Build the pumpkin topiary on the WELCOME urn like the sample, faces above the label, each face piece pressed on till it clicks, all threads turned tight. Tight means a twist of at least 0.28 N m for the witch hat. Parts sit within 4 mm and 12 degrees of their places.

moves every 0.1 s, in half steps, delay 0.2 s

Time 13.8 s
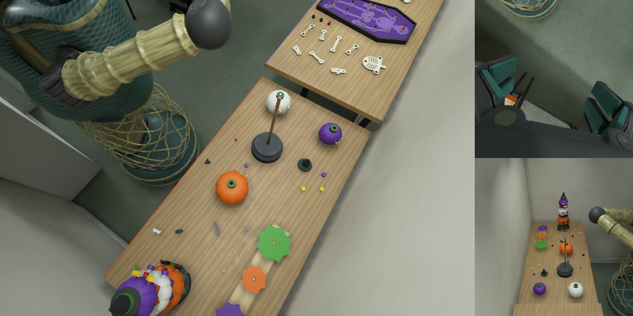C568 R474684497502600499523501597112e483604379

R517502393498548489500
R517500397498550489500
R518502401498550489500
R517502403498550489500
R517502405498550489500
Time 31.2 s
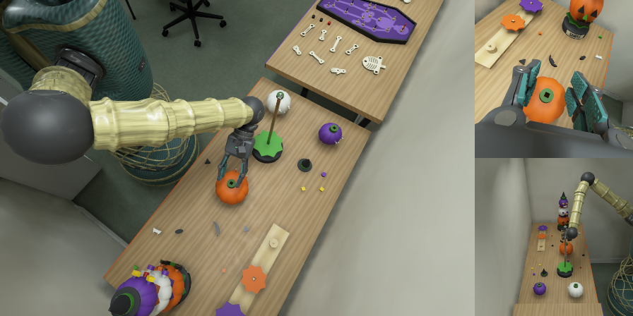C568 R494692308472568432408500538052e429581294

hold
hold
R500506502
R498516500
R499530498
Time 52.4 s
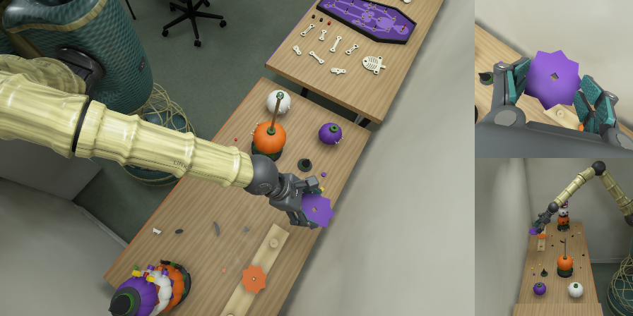C568 R549664277566573483476500403081e407561300

R477440612500470502500e447546432
R471442610501474502500e454562425
R467440611501476502500e465576422
R466440609502478500500e479572435
R462442608502478500500e491558453
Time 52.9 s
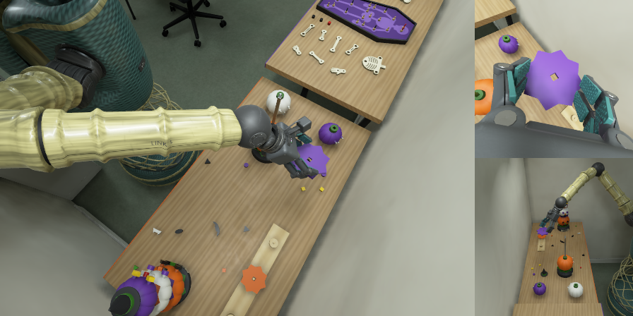C568 R545648308567574501504499400081e393570284

R459446611502480500500e498536473
R459450611501484502500e505520487
R456462613501486502500e506502499
R456478607501486502500e513506499
R467504578502488500500e514514493
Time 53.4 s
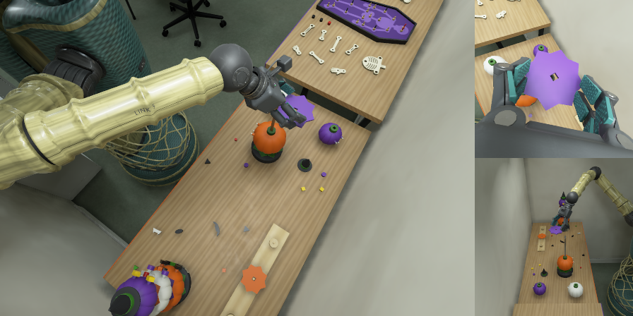C568 R535632337565575513522498402081e390581275

R481528545e512514493
R493536519502496500500
R498528508
R500514502
hold
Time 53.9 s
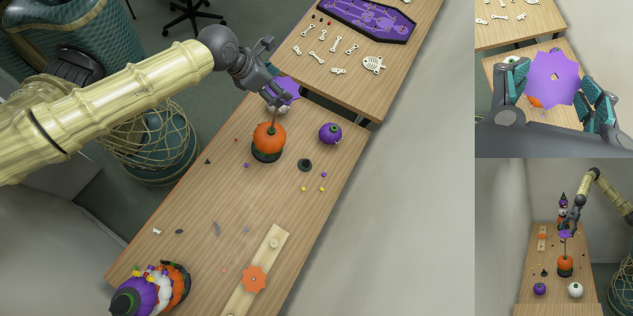C568 R528634354564575519530499405081e393583274

hold
hold
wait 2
R500502502
hold
hold
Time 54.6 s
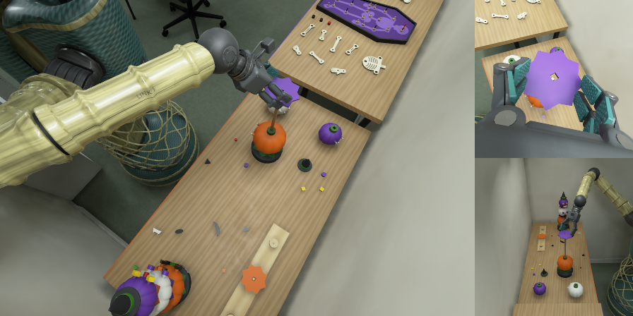C568 R528635354564575519530499405081e393584274

hold
R500500500
R500504500
R500506502
R500508502
R500510502
R500510502
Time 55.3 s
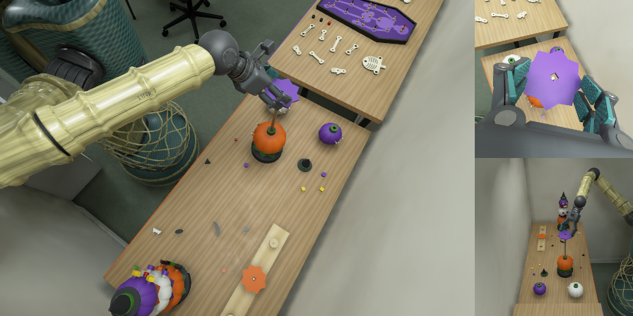C568 R528636354564575519530499405081e393584274

R500508500
R500508500
R500508502
R500508502
R500508502
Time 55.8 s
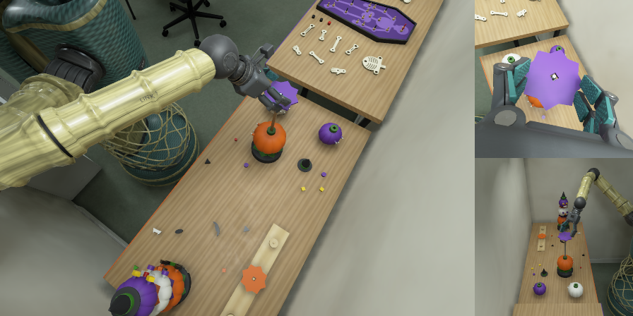C568 R528639354564575519530499405081e394584273

R500510500
R500510500
R500508502
R500506502
hold
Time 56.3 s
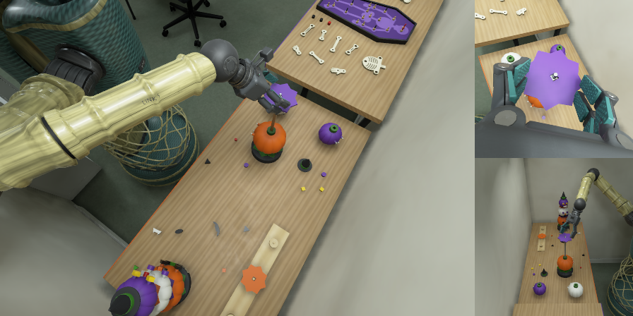C568 R528642354564575519530499405081e394585273

hold
hold
R500516502
R500536502
R502562500e514520493
R500582500e520524493
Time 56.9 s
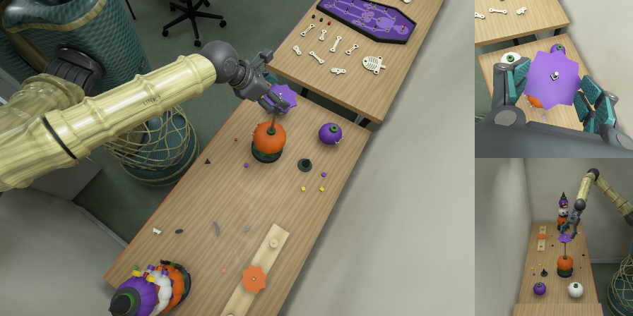C568 R528644354564575519530499405081e395585273

R500594500e522522493
R500592502e526522494
R500592502e528526494
R498594500e530528495
R498590500e530530495
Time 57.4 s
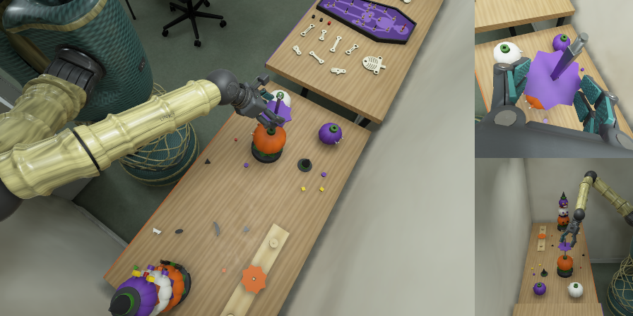C568 R528665354564575519530499405081e400590272

R500580500e530530495
R500560502e524526495
R500538502e515518495
R498518501
hold
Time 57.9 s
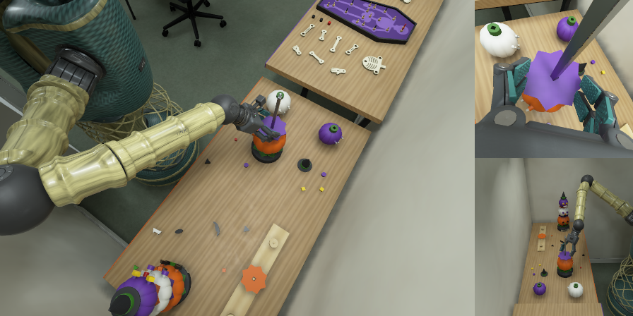C568 R528687354564575519530499405081e408598270

hold
hold
R502500500500500500515
hold
hold
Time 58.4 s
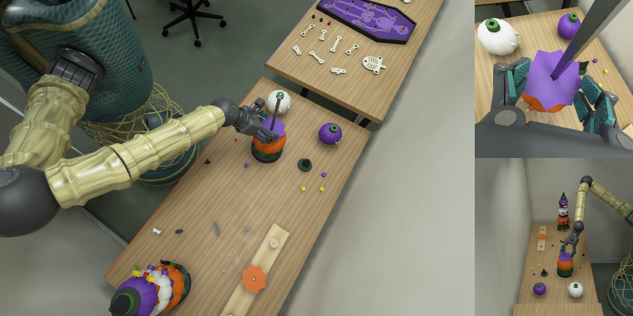C568 R527690355564575519530499405081e408599270

hold
R498496500
R492490498
R484482496
R473466493
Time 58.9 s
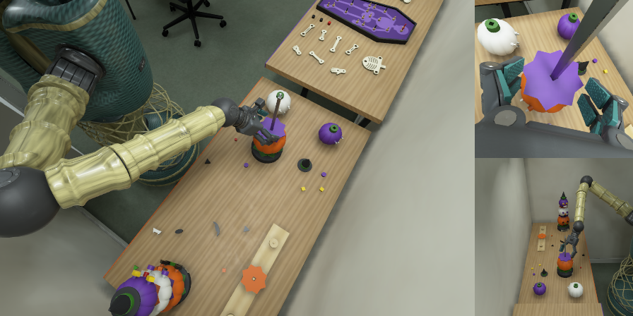C568 R527690354564575519530499405096e408599270

R459452490e444494484
R449440490e431496479
R446436495e430496481
R453444524502498500500
R468458558502496500500
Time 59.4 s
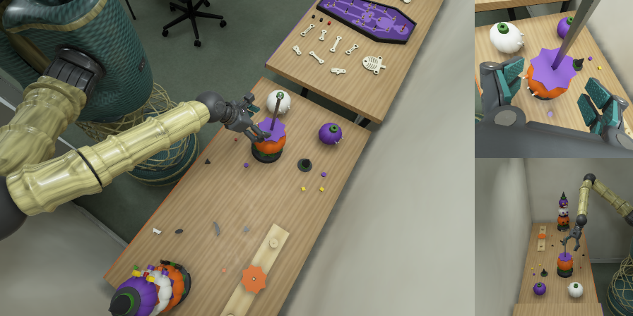C568 R517678352564574519530499405096e396598266

R491480590502496499500e541458535
R509498607503496497478e575460547
R529514612505494495500e598468554
R542524607505494495460e610482557
R554530601505492495475e613494560
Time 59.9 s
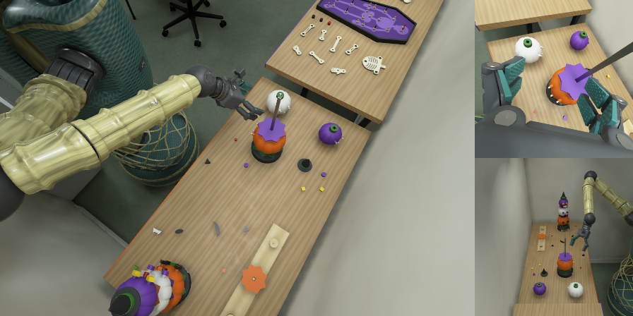C568 R514671372565573523533500406087e399590272

R565534598503490495500e613504562
R575532590501488494500e608510563
R583532582499486496500e601514566
R589538573501486496500e596522564
R587546564501488496500e589532558
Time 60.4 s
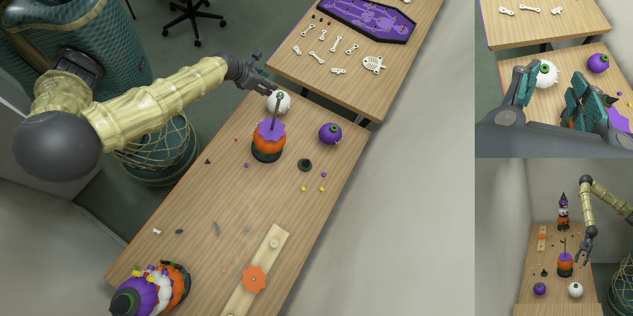C568 R528679395565570529540501408052e429587289

R567554545501490496500e574546536
R545560525e556556516
R522550510e535550500
R508534502
R502514499
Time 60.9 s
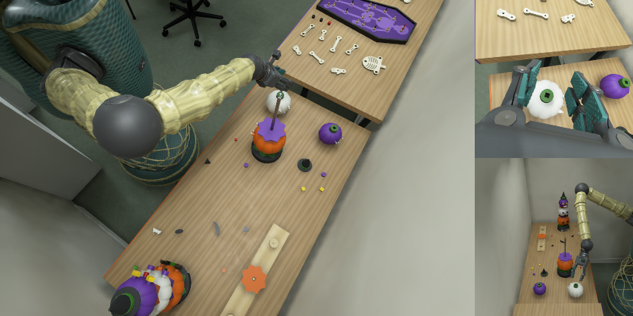C568 R548694411563569535548500412052e451595302

hold
hold
hold
R500508502
R500518502
R500534500
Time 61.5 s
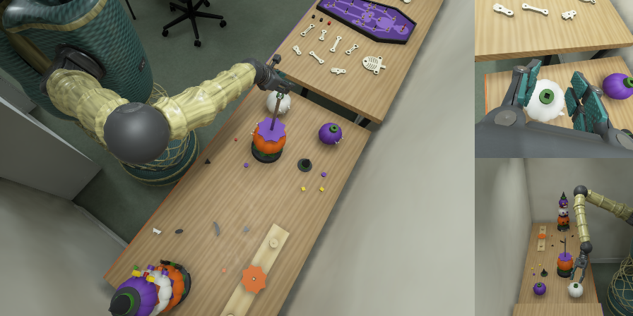C568 R548697411564569535548500412052e453600302

R500542498
R500542498
R500536500e513540491
R500524502
R500514500
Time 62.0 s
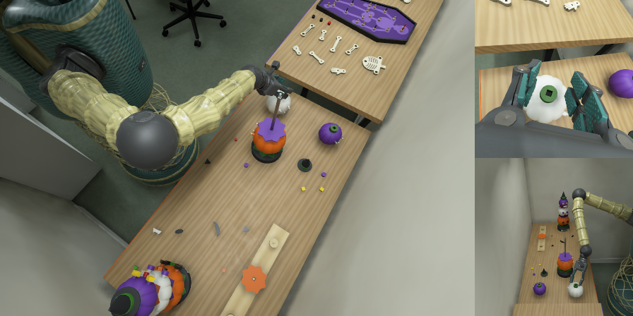C568 R548705410564569535548500412052e456607301

hold
hold
R498500501500500500468
hold
R500500500
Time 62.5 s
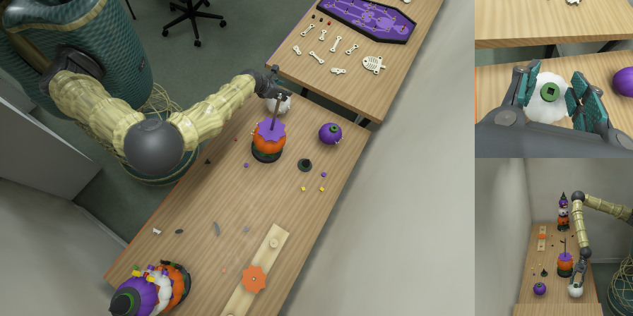C568 R548709411564568535548500412052e457611300

hold
hold
hold
R500486502
R500466500
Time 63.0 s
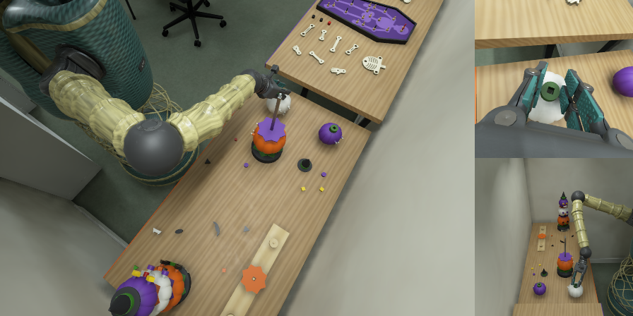C568 R548709410564568535548500412031e457611300

R501432494
R506402485e458414511
R512386476500504500500e448402512
R516384469e442402517
R517386463498504500500e439408516
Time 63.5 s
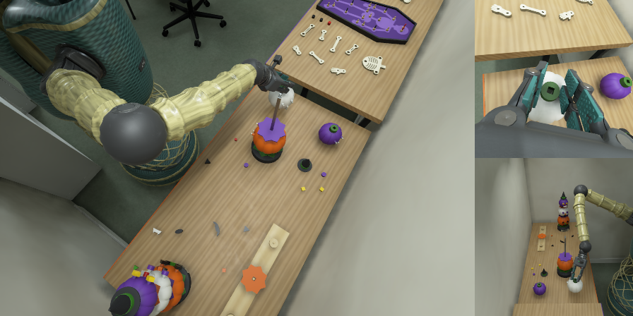C568 R549696409564568535548500412031e452599301

R518388459498506500500e439422512
R519386457500508500500e444440503
R519388455500510502500e449460492
R520386449500514500500e451470488
R518386449500518500500e455472491
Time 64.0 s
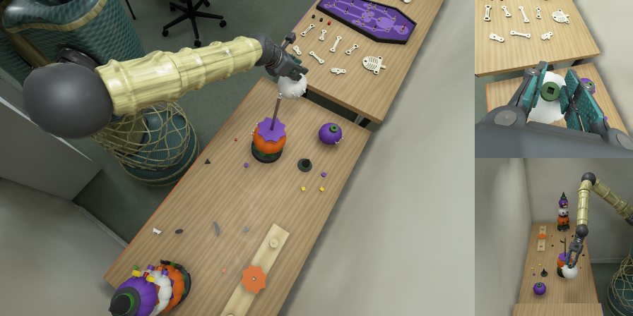C568 R554662397566568531543500410031e436577303

R517384448500526500500e458464504
R515388448500532500500e460454519
R512394449498542500500e460440538
R507404452498550500500
R502416457499554498500
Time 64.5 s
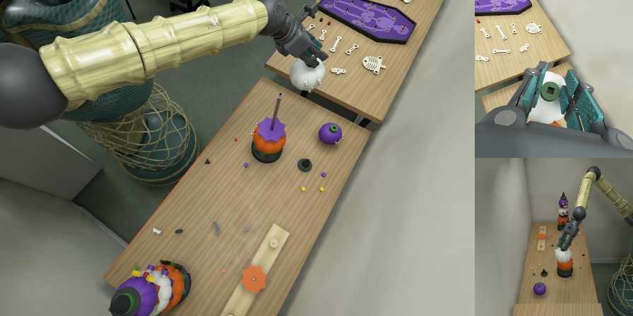C568 R559631383571569516522501402031e424568303

R497426462499558498500
R490438463498562500500e481440588
R486446466498564500500e489448588
R483452467498564500500
R477458468498564500500
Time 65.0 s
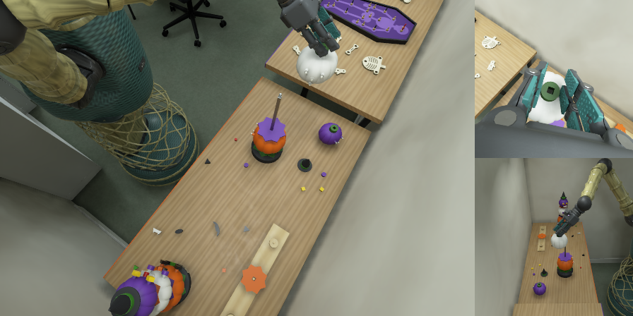C568 R558612372571568483476500403031e416551321

R470464472498564500500
R467470474498564500500e507476584
R465476475498564500500e514484577
R462484477498564500500e519490576
R462488479498566500500e523494574
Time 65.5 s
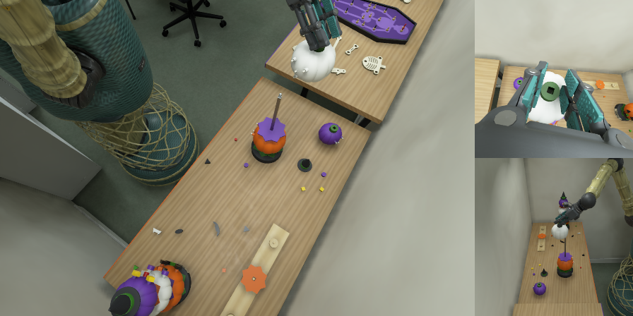C568 R550600363547568444423500436031e415541344

R463492483498564500500e531502567
R465500483500564500500
R465506483500566500500
R464512485498564501500
R465524490498562501500e543520533
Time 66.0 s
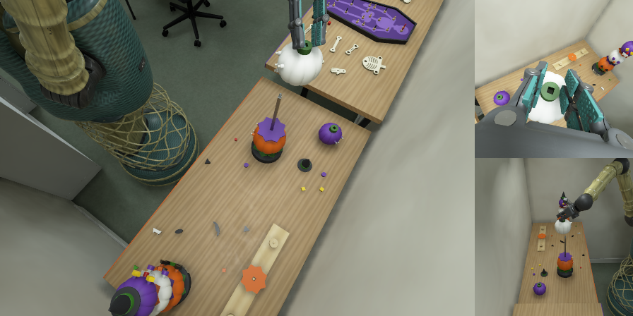C568 R539598358508569428401501490031e421540361

R471544491498552500500e541520518
R480560491498538500500e535518508
R487554495498522501500e524514504
R496532499
R500512500
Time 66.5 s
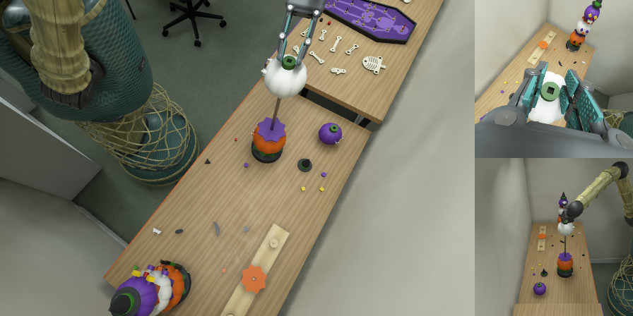C568 R532608355475568431406501535031e430544368

R498504500
hold
hold
hold
R500502500
R502506500500500498500
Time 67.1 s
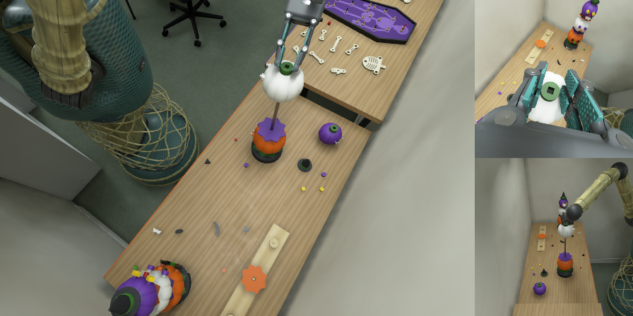C568 R532611355474568431407501536031e432545368

R502510500
R500510500
R500508500
R500508500
R500510500
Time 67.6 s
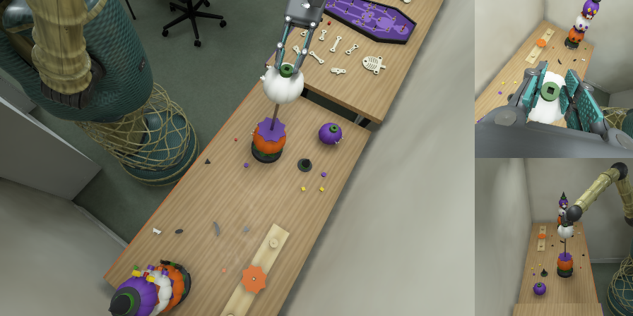C568 R532613355474568431407501536031e432545368

R500510500
R500508502
R500508502
R500508502
R500508500
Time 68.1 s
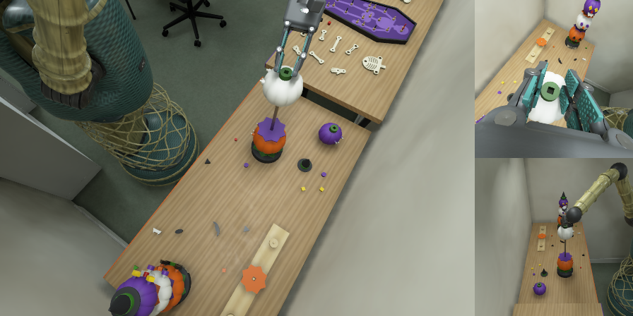C568 R532615355475568431407501536031e433546368

R498508500
R498508500
hold
hold
hold
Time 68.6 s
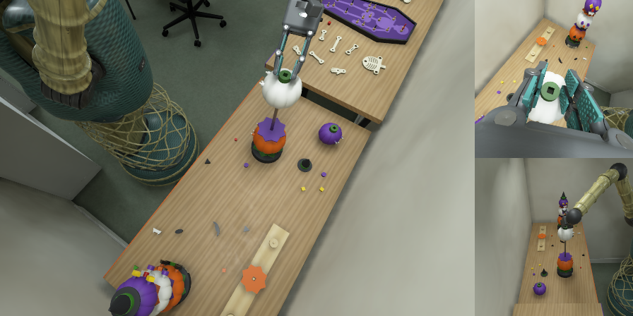C568 R532618355474568431407501536031e433546368

R500516502
R500536502
R502562500e518512494
R500578500e525518492
R500590500e528520494
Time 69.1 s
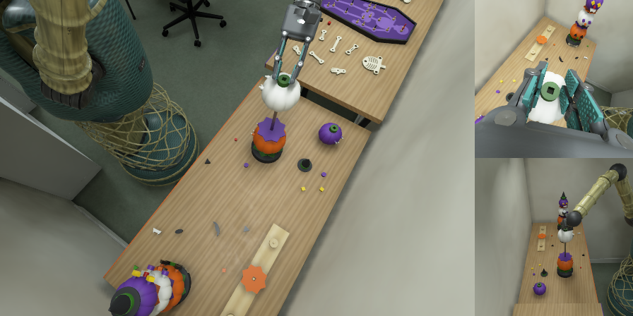C568 R532623355475568431407501536031e434547368

R500590502e530522497
R500590502e532524497
R500590500e533526498
R500586500e533526500
R500580502e531526501
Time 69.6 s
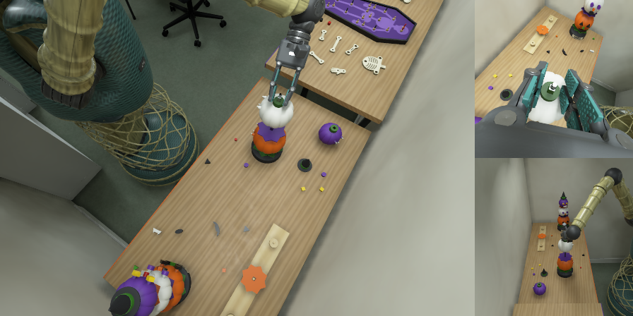C568 R532647355474568431407501536031e442553367

R500558502e525520500
R500536500e515512499
R498516500e506506499
Re502502499
R500500502
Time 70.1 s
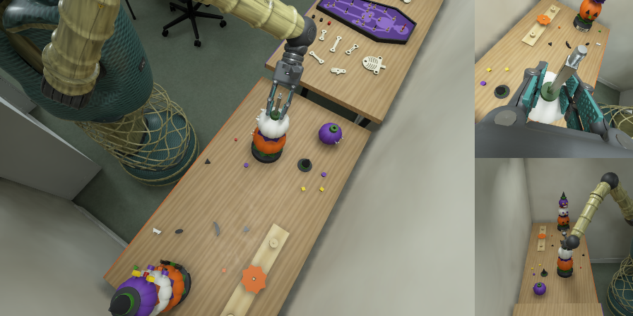C568 R532664355474568431407501536031e449558367

hold
R500500500500500500514
R500500500
hold
hold
R500498502
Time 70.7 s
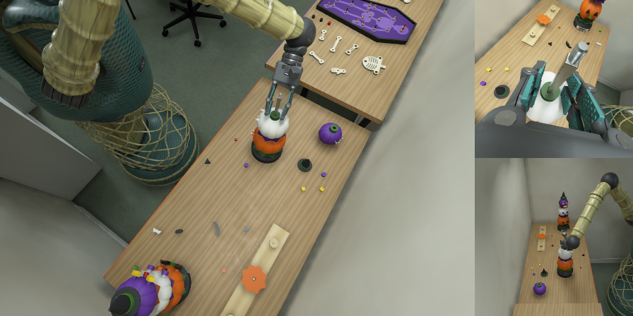C568 R532664355475568431407501536045e449558367

R502492509
R506482518
R512466534
R516454545
R522438553e495496528
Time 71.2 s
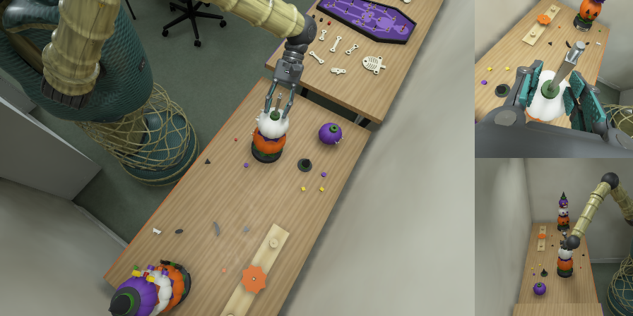C568 R532663356475568431407501536046e449558368

R525424549500498502500e496494526
R528410521498494501500e490490516
R530400487496492501500e483486502
R525406446495488503500e478482482
R520422418493482504521e473480467
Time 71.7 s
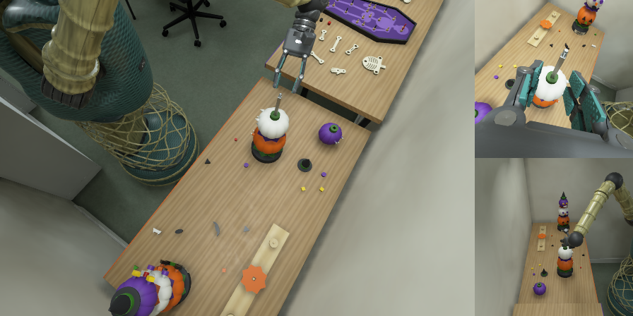C568 R538647368475568431406501535046e448556375

R508448397490478506500e468478455
R498474387488476505537e463478448
R489502382489476503500e463480442
R483522381489478502500e464484438
R478540386493482502500e468490437
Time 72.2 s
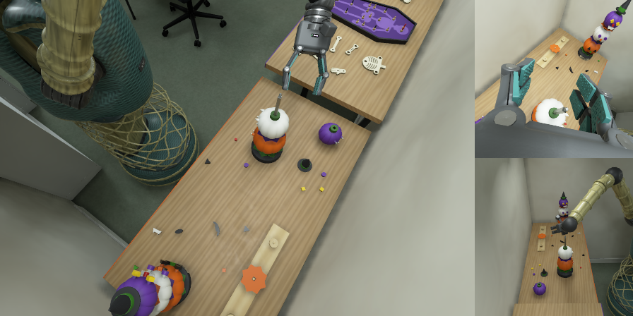C568 R543626346485562423402499518079e440551365

R475552391496484501500e472496438
R474558395496486499500e476500437
R471562398498490500500e481506436
R472566401500490500500e484510437
R472570403500490498500e486512439
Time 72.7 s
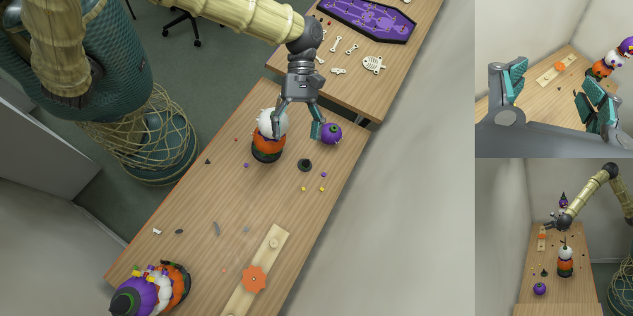C568 R537637315497557418400498502087e432549348

R471570407500492498500e488514439
R471570407500494498500e490520438
R471572407500494498500e492522438
R471574409502492499500e492524440
R471574409502492500500e494528441
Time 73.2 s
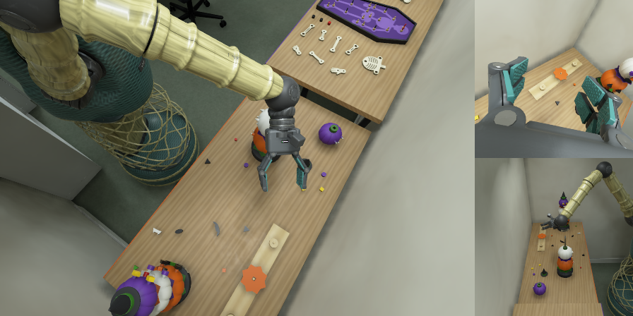C568 R529656289504557418400499494087e429553332

R473574409500494500500e498532442
R474576413500494498500e499534444
R473578415500494498500e499538444
R471578415500494500500e501542443
R473582415500494500500e505544446
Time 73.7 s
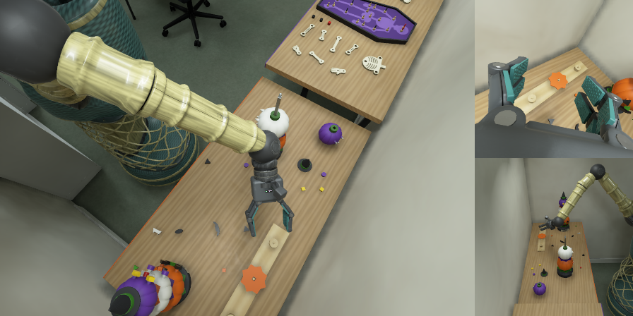C568 R521676264509558419401499488087e428561316

R476586418499494498500e509550447
R477588426499494498500e510554449
R478584437e513554454
R485576451498496500500e516552461
R492556473
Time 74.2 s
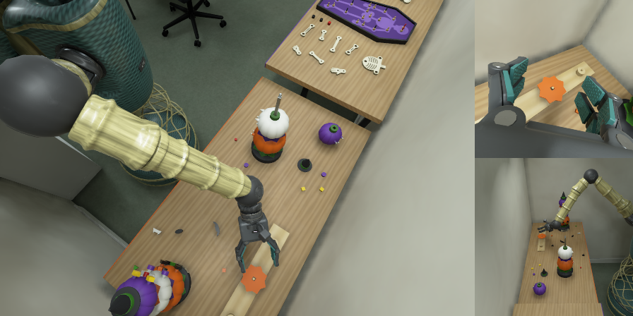C568 R514699241514558419402500483087e429574301

R496536491500498500500
R500510500
R500500502
hold
hold
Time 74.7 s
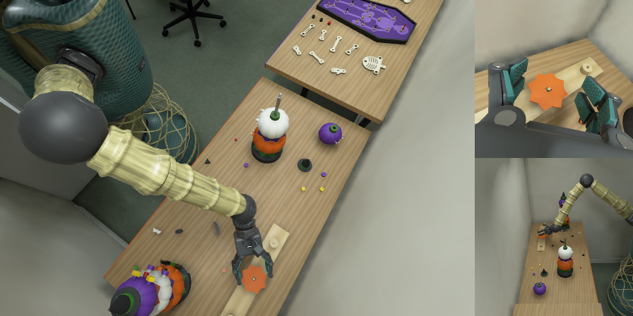C568 R512713234516557420402500481087e433583295

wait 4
R500496502
hold
hold
R500500500
R500504500
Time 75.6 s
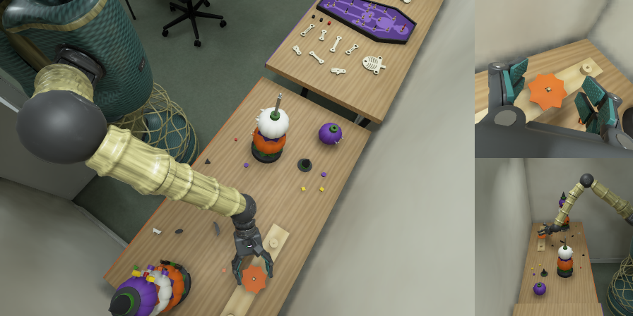C568 R512712234516557420402500481087e432582295

R500512500
R500526502
R500538502e515528489
R500544500e515532487
R498542500e516530492
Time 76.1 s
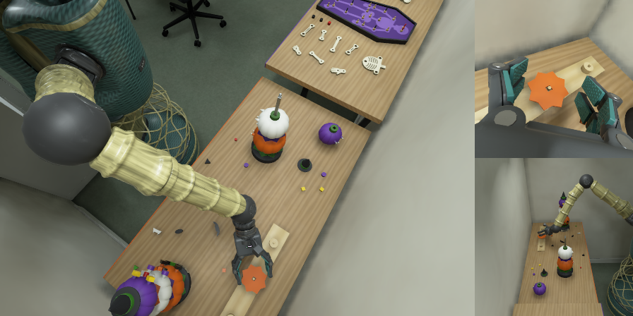C568 R512714234516557420402500481087e434584295

R500530502e514522495
R500516502
R500506502
hold
hold
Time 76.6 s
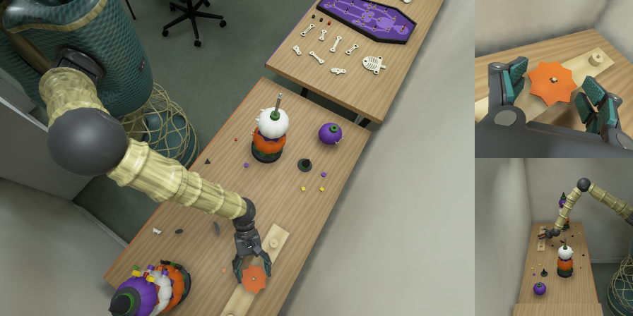C568 R512725234516557419402500481087e438591293

R500498502500500500472
hold
hold
hold
hold
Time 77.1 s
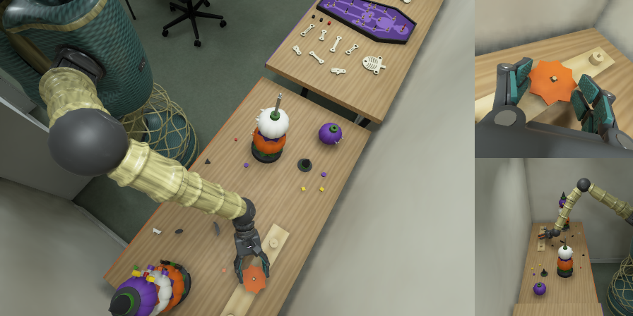C568 R512725234516557420402500481076e438591293

hold
hold
hold
R498500500
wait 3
R500488500
R500470502
R502438509e475458510
R504412519e465442518
R508398543500500500500e467432533
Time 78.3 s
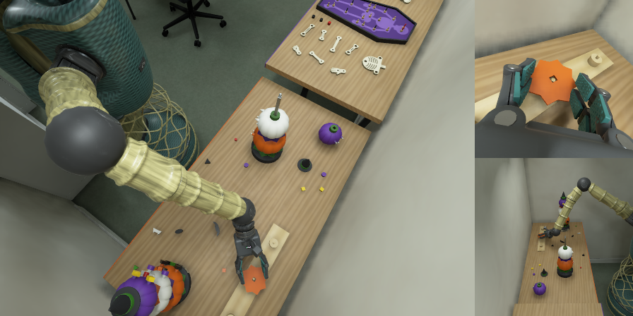C568 R512723234516557420402500481067e437589294

R512400569e472428547
R516406588500498500500e481432555
R516414596e486438558
R518422603e490444559
R520424606500498502500e491448562
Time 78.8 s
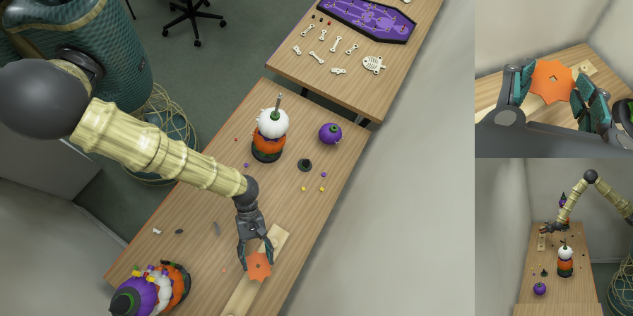C568 R514698248517557420402500479067e428571303

R519426608e489450561
R517428607500498500500e489454561
R519430609e487456561
R519430609500498500500e486460560
R517428609500496500500e486462558
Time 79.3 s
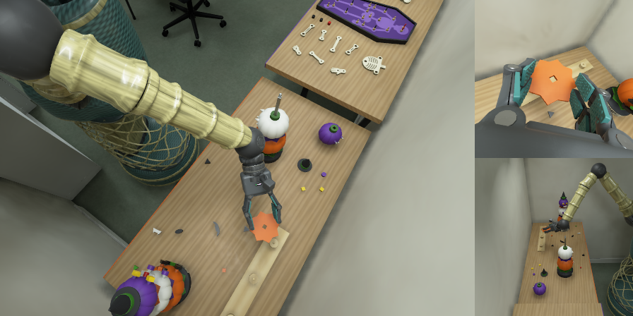C568 R519678275518557420403500478067e425557319

R516428607e484462558
R516428607502498500500e484466558
R517428607502496500500e484470558
R516426607e484472556
R513426608500498500500e484474556
